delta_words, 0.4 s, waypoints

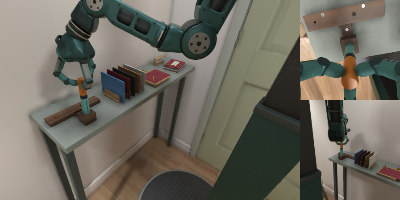R -194 269 458, 0 100 0, 98 0 20, 20, tips 0 -18 134, 16 9 137, -16 9 136. Base. Camera 412, 4 55 83, 100 -8 0

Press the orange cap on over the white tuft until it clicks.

R down 2 tipaway 0 open 13t500493501i505503500m494503500
